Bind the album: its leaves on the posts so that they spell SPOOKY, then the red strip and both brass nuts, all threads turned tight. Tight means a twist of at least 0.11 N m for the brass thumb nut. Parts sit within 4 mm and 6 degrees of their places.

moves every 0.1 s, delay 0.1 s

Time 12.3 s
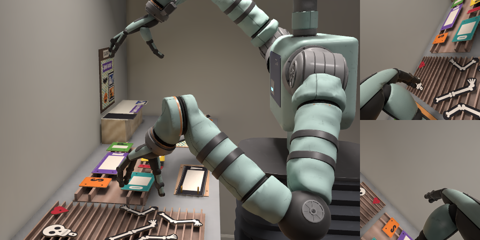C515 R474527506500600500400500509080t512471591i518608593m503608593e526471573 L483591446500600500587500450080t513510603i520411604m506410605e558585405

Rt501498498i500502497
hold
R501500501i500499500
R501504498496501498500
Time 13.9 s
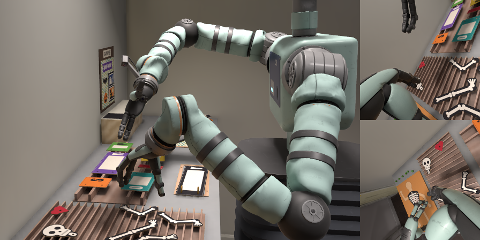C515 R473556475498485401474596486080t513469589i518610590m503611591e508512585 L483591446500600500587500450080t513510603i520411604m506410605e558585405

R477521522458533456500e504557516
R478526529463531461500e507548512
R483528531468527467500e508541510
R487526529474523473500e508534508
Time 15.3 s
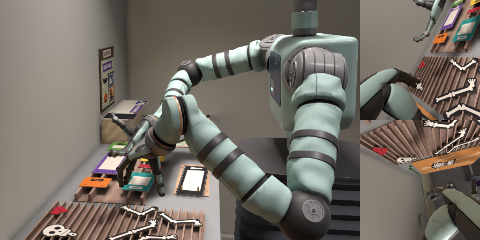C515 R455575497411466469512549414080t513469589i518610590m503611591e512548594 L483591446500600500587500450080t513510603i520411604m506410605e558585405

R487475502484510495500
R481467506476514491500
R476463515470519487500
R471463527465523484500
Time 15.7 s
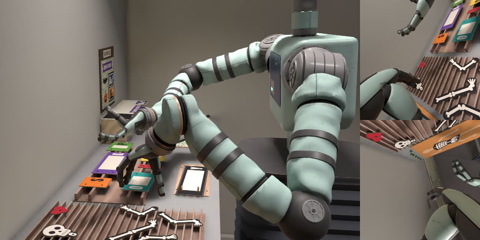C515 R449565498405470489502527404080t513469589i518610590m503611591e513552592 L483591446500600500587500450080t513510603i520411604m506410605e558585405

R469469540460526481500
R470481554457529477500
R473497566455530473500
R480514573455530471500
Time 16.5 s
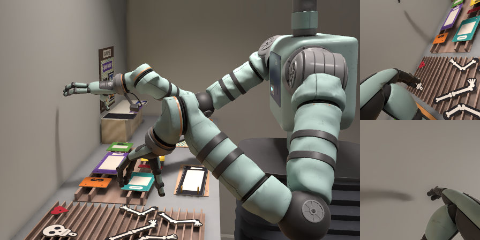C515 R431569547445572541418459461080t513469589i518610590m503611591e525575584 L483591446500600500587500450080t513510603i520411604m506410605e558585405

R521546543470519476500e516518492
R521540533476515481500e514515494
R518530523482511486500
R513519514489507491500
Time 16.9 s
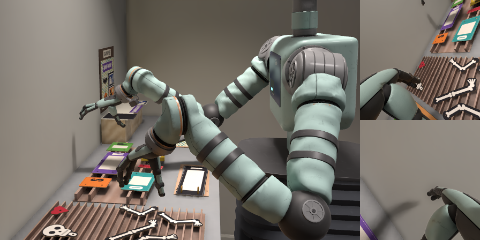C515 R440592567487599507401487503080t513469589i518610590m503611591e533585580 L483591446500600500587500450080t513510603i520411604m506410605e558585405

R507508507495503496500
hold
hold
R501498500
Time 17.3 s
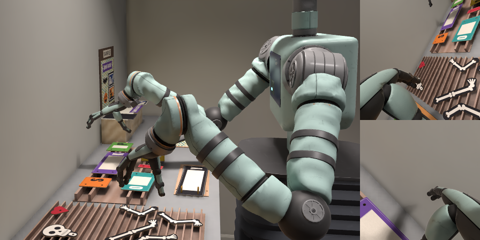C515 R443596569493600500401493508080t513469589i518610590m503611591e534585580 L483591446500600500587500450080t513510603i520411604m506410605e558585405

R501498500500500500500
R501501500t500505505i500495505m500494505
R502506501t500510509i500489509m500489509
R502515501t500511508i500489508m500489508e504501513
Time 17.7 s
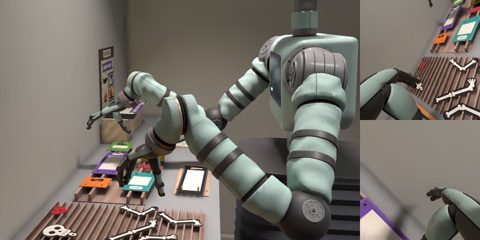C515 R443597569493600500401493509080t513471592i518607592m503608594e534586580 L483591446500600500587500450080t513510603i520411604m506410605e558585405

R501523501t500505504i500497501m500499500e505500523
R502529502t500511505i500491503m500496500e506501520
R502531501t500496497i500498502m500497502e507504510
R502525500t500498498
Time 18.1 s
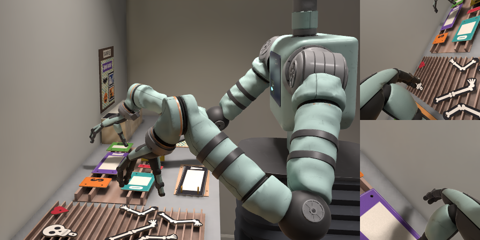C515 R443610569493600501401493509080t513482599i518596599m503599598e538587588 L483591446500600500587500450080t513510603i520411604m506410605e558585405

R502518501t500498499m500499502
R501509501500500500500
R501503500t500509504i500492503m500495502
R501499500t500499500i500499500m501500500
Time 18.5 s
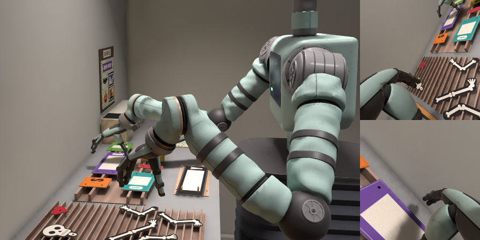C515 R443615569494600501401494509080t513481598i518597600m503598600e539588588 L483591446500600500587500450080t513510603i520411604m506410605e558585405

Rt500499500i500502499m500501500
hold
hold
hold
R502497501
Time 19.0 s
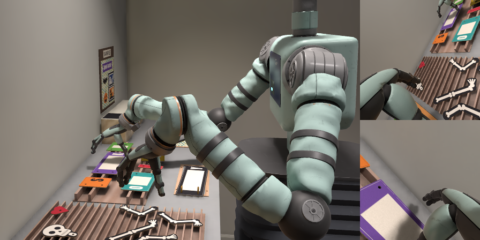C515 R443616569494600501401494508080t513481599i518598600m503598601e539588588 L483591446500600500587500450080t513510603i520411604m506410605e558585405

hold
hold
hold
R501506500t500498499i500501499m500502499
R501514500500500501500
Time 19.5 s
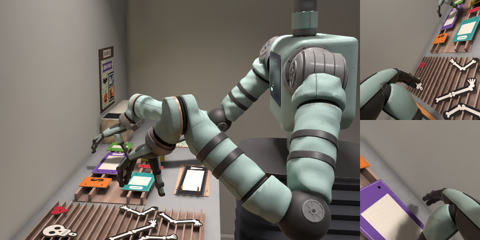C515 R444615569494600501401494508080t513481599i518598600m503598601e539588588 L483591446500600500587500450080t513510603i520411604m506410605e558585405

R502517500i500501499m500501499
R502515501
R501507501
R501501500
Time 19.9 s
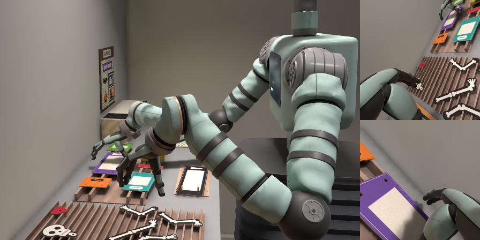C515 R444623569493600501401493509080t513479598i518599598m503599600e541589588 L483591446500600500587500450080t513510603i520411604m506410605e558585405

R501499500499500501500
hold
hold
Rt500503501i500498502m500497502
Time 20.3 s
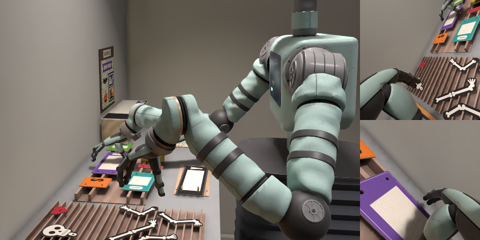C515 R444623569492600500401492509080t513479598i518599598m503599600e541589588 L483591446500600500587500450080t513510603i520411604m506410605e558585405

Rt500506503i500495503m500495503
Ri500494503m500495503
Rt500503502i500493504m500495503
Rm500495503
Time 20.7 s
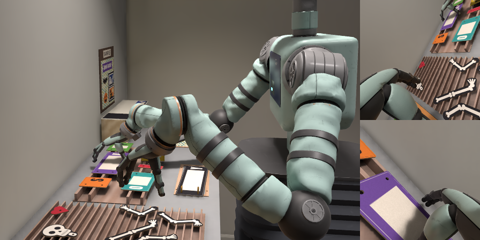C515 R444623569492600500401492509080t513484601i518593602m503594603e541589588 L483591446500600500587500450080t513510603i520411604m506410605e558585405

Rt500501500i500495503m500495502
Rt500506502i500494502m500494501
Rm500495500
Rt500504502m500495500
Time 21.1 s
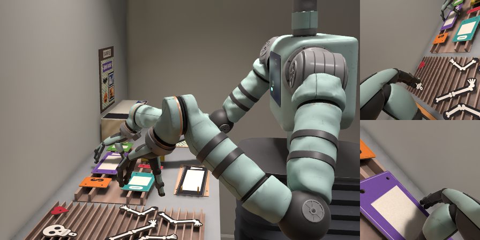C515 R444623569492600500401492509080t512488602i518587605m504588605e541589588 L483591446500600500587500450080t513510603i520411604m506410605e558585405

Ri500494500m500495500
Rt500502501m500495500
Rt500501500i500499500m500499500
Rt501503501i500500501
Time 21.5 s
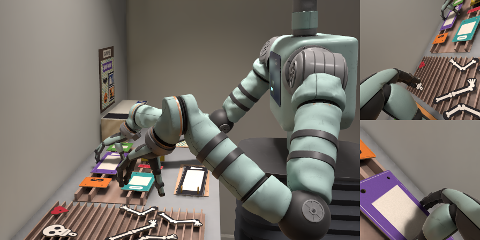C515 R444623569492600500401492509080t512488603i518583605m504583605e541589588 L483591446500600500587500450080t513510603i520411604m506410605e558585405

hold
Rt500508502i500494500m500495500
Ri500494500
Rt500507502
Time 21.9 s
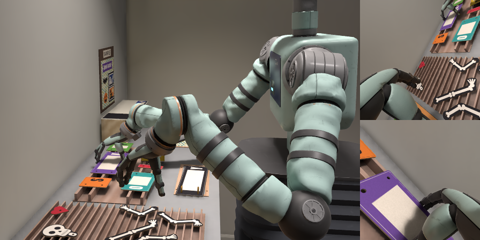C515 R444623569492600500401492509080t513489603i518583605m504583605e541589588 L483591446500600500587500450080t513510603i520411604m506410605e558585405

R501497500
R501490500
R503482500
R513477497500501500500
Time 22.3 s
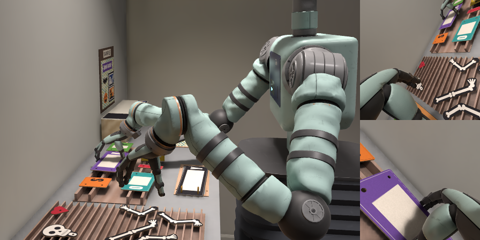C515 R444620569492600500401492509080t513489603i518583605m504583605e541589588 L483591446500600500587500450080t513510603i520411604m506410605e558585405

R525477493
R539486488500501500500e524514500
R549494484e531516505
R552498484499501499500e535517501
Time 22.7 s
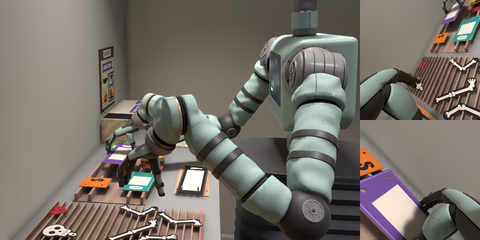C515 R457613565492600500401492510080t513489603i518583605m504583605e547593588 L483591446500600500587500450080t513510603i520411604m506410605e558585405

R552500484499502499500e537517496
R552500483e535512502
R552500482e535510502
R552500483499501499500e539510494
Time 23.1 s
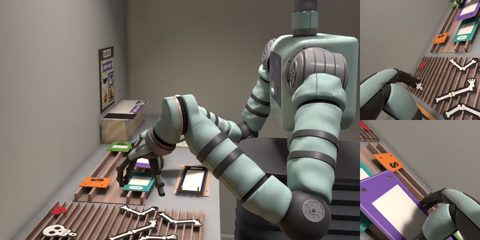C515 R479613557492600500401492512080t513489603i518583605m504583605e564600589 L483591446500600500587500450080t513510603i520411604m506410605e558585405

R552500483e541509490
R549503484499501499500e540506492
R543506486e536503496
R532508490e528501499
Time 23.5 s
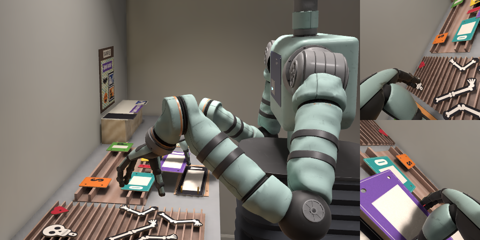C515 R503615550492600499401492513080t513489603i518583605m504583605e585604586 L483591446500600500587500450080t513510603i520411604m506410605e558585406

R521508494e518500501
R511505497
hold
hold
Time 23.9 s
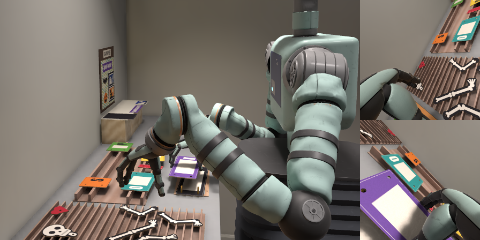C515 R509617548492600499401493513080t513489603i518583605m504583605e590604587 L483591446500600500587500450080t513510603i520411604m506410605e558585405

Rt499506502
hold
R504500498501501500500
R507502495502501499500
R510503493503500498500
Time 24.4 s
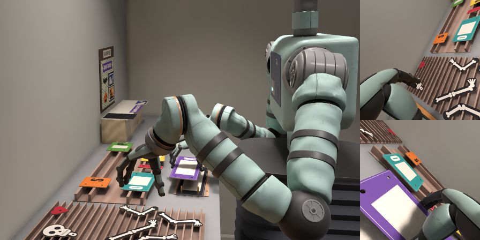C515 R510618547493600500401493514080t512488603i518582605m504583605e590604586 L483591446500600500587500450080t513510603i520411604m506410605e558585405

R511503491503500498500e501500497
R509504493502500498500e499500500
R507504496501500498500
R504503498501500499500
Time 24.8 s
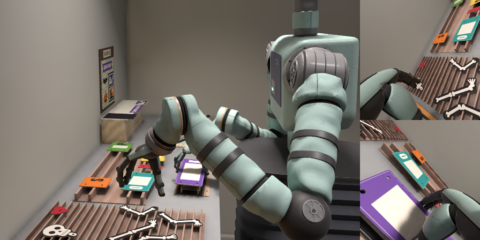C515 R513620544496600504401495514080t512488603i518582605m504583605e591604584 L483591446500600500587500450080t513510603i520411604m506410605e558585406

R502502500
R501501501
R501501501
R501501501
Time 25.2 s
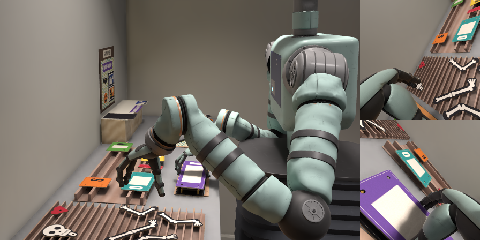C515 R514622543497600505401496514080t512488603i518582605m504583605e592604584 L483591446500600500587500450080t513510603i520411604m506410605e558585405

R501501501
R501500500
R501499500
hold
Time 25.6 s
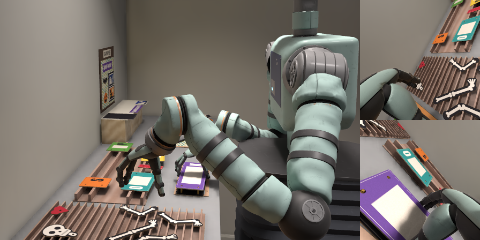C515 R514623543496600505401496514080t512488603i518582605m504583605e592604585 L483591446500600500587500450080t513510603i520411604m506410605e558585405

hold
R501502501
R501506501t501507502
R501508501
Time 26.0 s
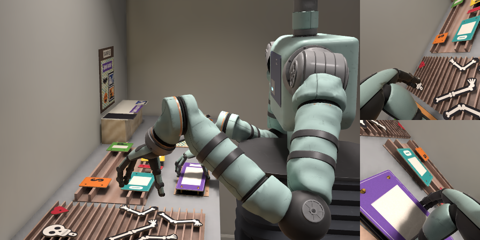C515 R514624543496600505401496514080t512488603i518582605m504583605e592604585 L483591446500600500587500450080t513510603i520411604m506410605e558585405

R501507500
R501503500
R501500501
hold
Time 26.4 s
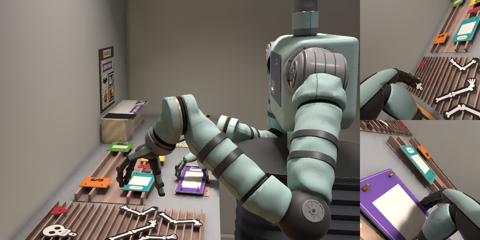C515 R514627543497600505401496514080t513489603i518582605m504583605e592604586 L483591446500600500587500450080t513510603i520411604m506410605e558585405

hold
Rt500505502i500497501m500497501
Rt500502500i500499500m500499500
Rt500499500i500501500m500501500
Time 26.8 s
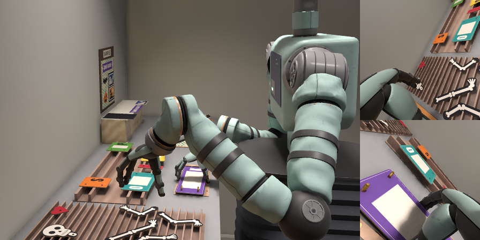C515 R514627543497600505401496514080t513488603i518583605m504583605e592604586 L483591446500600500587500450080t513510603i520411604m506410605e558585405

Rm500502500
Rt500498499i500503500m500503500
Rt500496498i500503500m500503500
Rt500494496i500506499m500507499
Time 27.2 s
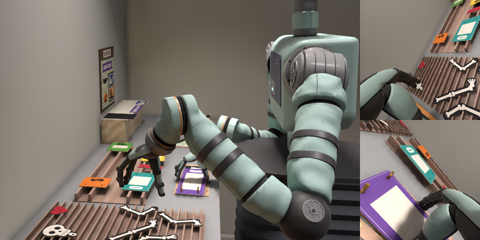C515 R514627543497600505401496514080t513486602i518586605m504585605e592604586 L483591446500600500587500450080t513510603i520411604m506410605e558585405

Rt500495497i500508497m500509498
Rt500499499
Rt501502501m500503499
Rt500504502
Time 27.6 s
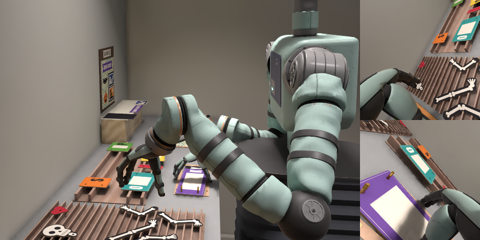C515 R514627543497600505401496514080t513483600i518593602m503594603e592604586 L483591446500600500587500450080t513510603i520411604m506410605e558585405

Rt501503502
hold
Rt499500500
hold
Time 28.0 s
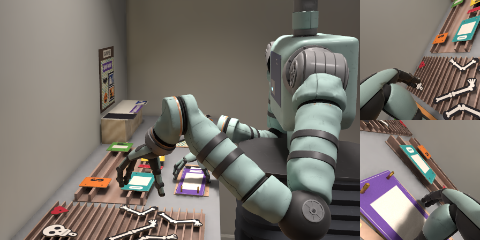C515 R514627543496600505401496514080t513485601i518594602m503594603e592604586 L483591446500600500587500450080t513510603i520411604m506410605e558585405

hold
R501491500t500498498i500502498m500503498
R501483501t500496498i500503498m500504498
R500473503i500503498m500503498e493502493
R497466507e484501498
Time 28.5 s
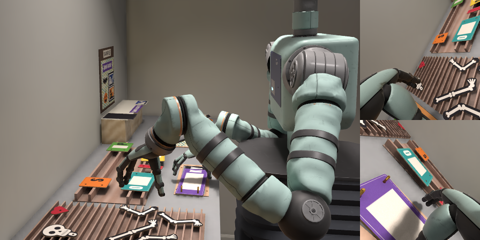C515 R514620544496600504401496514080t513482600i518596600m503597601e591604584 L483591446500600500587500450080t513510603i520411604m506410605e558585405

R487474521500498500500m500501499e482499511
R477488536499496500500e483495526
R473497544499495500500e485492536
R472500545499495501500e486488540
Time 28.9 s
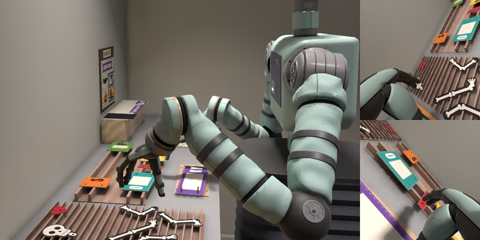C515 R506613555497600503401496510080t513481599i518597599m503598601e585603590 L483591446500600500587500450080t513510603i520411604m506410605e558585406

R472500545499496501500e487485540
R472499545499496501500e488482538 L502498500
R472500545499496501500e488481535
R472500545499496501500
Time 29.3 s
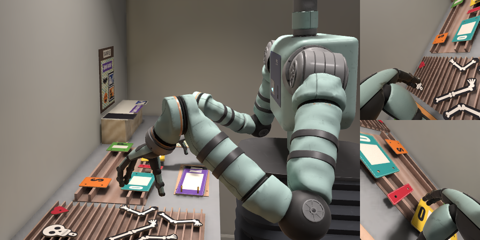C515 R493614574496600501400496503080t513481599i518597599m503598600e579597607 L483591446500600500587500450080t513510603i520411604m506410605e558585405

R474500542499496500500
R476500538500496500500
R482499529500497501500
R489499519
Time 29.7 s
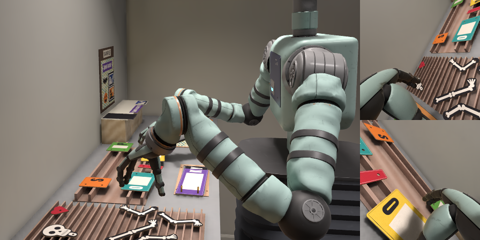C515 R481615592496600500400496496080t513481599i518597599m503598600e573589619 L483591446500600500587500450080t513510603i520411604m506410605e558585405

R495499509
R500499502
hold
hold
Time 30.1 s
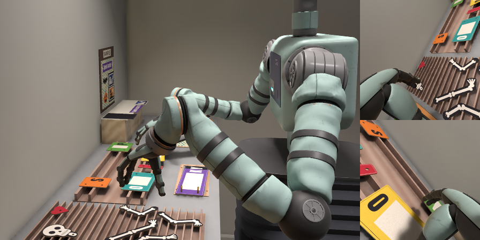C515 R479614596496600500400496496080t513481599i518597599m503598600e572587621 L483591446500600500587500450080t513510603i520411604m506410605e558585405

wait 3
R501499499
hold
hold
R501499500
hold
R501501500
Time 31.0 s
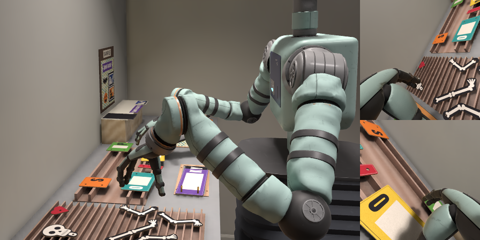C515 R479615595495600500400495496080t513481599i518597599m503598600e572587621 L483591446500600500587500450080t513510603i520411604m506410605e558585405

R501505500
R501510500500499500500
R501514500
R501514500
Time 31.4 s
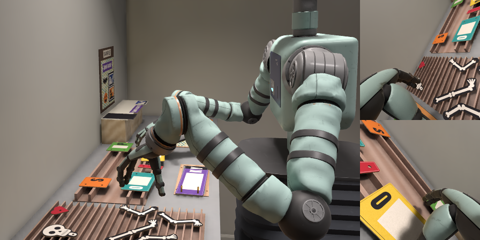C515 R479618595496600500400496495080t513481599i518597599m503598600e573588621 L483591446500600500587500450080t513510603i520411604m506410605e558585405

R501510500
R501506500
hold
hold
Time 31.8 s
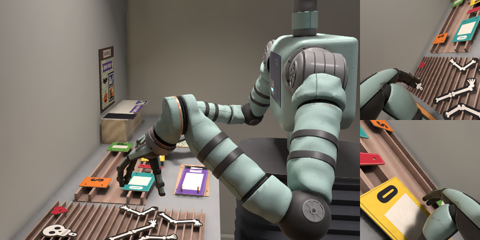C515 R479623595496600500400496495080t513481599i518597599m503598600e574589619 L483591446500600500587500450080t513510603i520411604m506410605e558585405

hold
Rt500506503i500496502m500495503
hold
Rt500506503i500497502m500495503
Rt500506503i500498502m500495503
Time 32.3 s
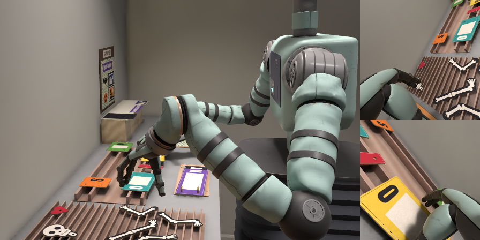C515 R479623595496600500400496495080t513486602i518594601m503594603e574589619 L483591446500600500587500450080t513510603i520411604m506410605e558585405

Rt500506502i500498502m500495502
Ri500495503m500495501
Rt500503501i500494503m500495500
Ri500494502m500495500
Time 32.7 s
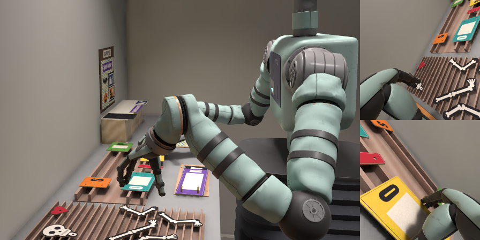C515 R479623595496600500400496495080t513492604i518589604m504587605e574589619 L483591446500600500587500450080t513510603i520411604m506410605e558585405

Rt500497499i500497501m499500500
Rt500501500i500499500m500500501
Ri500501500
Rt500507502i500497501m500495500
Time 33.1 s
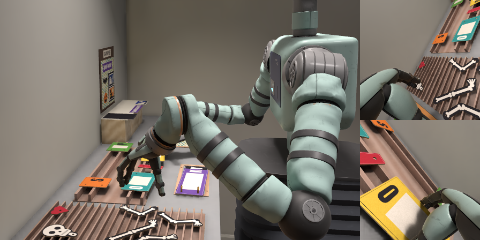C515 R479623595496600500400496495080t513491604i518588604m503587606e574589619 L483591446500600500587500450080t513510603i520411604m506410605e558585405

hold
hold
R501491500t500504501 L503501506500501500500
R501482500499499500500 L507504514500502500500
R503477496499492500500 L510507523500503500500
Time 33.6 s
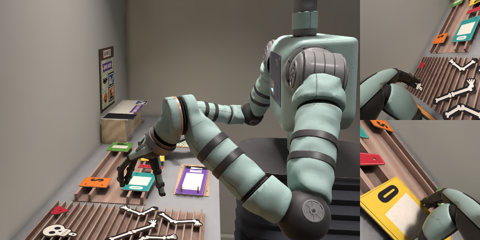C515 R479621595496600500400496495080t513491604i518587605m503585605e573588620 L484592448500600500586500450080t513510603i520411604m506410605e558586406

R506477492500485500500 L513510530500504500500e502511514
R508485489500479500500 L515511534500505500500e502513517
R509494486499474500500 L516511534500506500500e502513517
R510498485499472500500 L515512534500506500500e502513518
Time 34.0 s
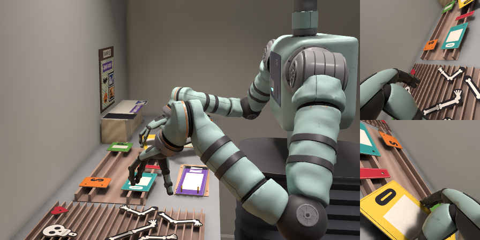C515 R482613591496600498405496469080t513491604i518587605m503585605e572582627 L489597462500600499583500444080t513510603i520411604m506410605e559591413

R510499485499471500500 L515512535501505500500e502512519
R510499485499471499500 L515512534501505500500e503511519
R510499484499472499500e489494502 L515512534500505500500e503511520
R510498484499472499500e487496499 L515511533500505500500e503510521
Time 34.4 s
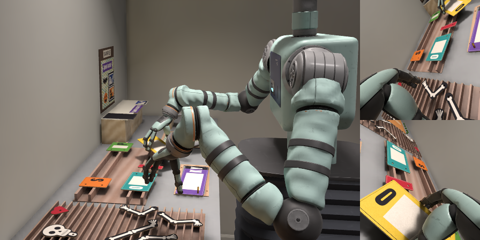C515 R486614585498600496423496436080t513491604i518587605m503585605e570578630 L495602475500600500578500438080t513510603i520411604m506410605e560595419

R510498484499472499500 L514511531501505499500e503509519
R509499484499472499500 L511509524501504500500
R509499484499472499500 L507505516
R510498484500472500500 L504502508500501500500
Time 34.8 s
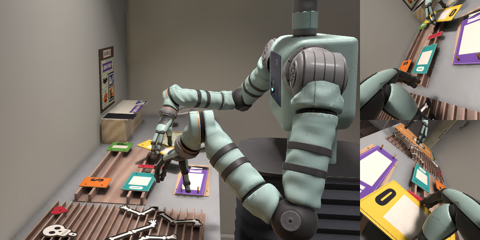C515 R490614578501600495457496410080t513491604i518587605m503585605e564576629 L500608489500600500574500433080t513510603i520411604m506410605e562599427

R510498484500472500500
R510498483500472499500
R510498483500472499500
R510498484500472499500
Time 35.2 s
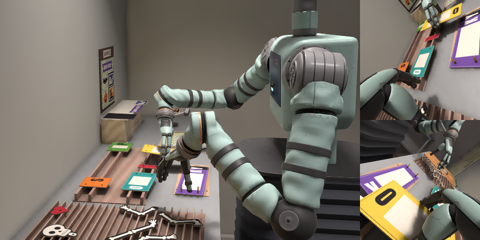C515 R494614571503600496499496400080t513491604i518587605m503585605e555574627 L501608491500600499573500432080t513510603i520411604m506410605e562599429

R509498484500472499500 L501498499
R510499484501472499500e476498485
R510499484501472499500
R510498483501472499500
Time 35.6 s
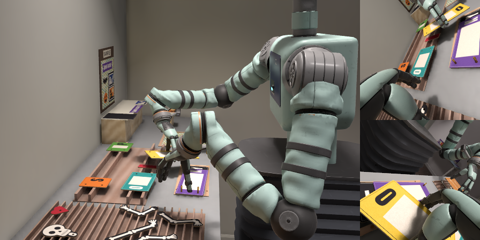C515 R499614564506600498547496412080t513491604i518587605m503585605e543572620 L501608491500600500573500432080t513510603i520411604m506410605e562599429

R510498484501472499500
R510498484500473500500
R510498484500473500500
R510498484501472500500
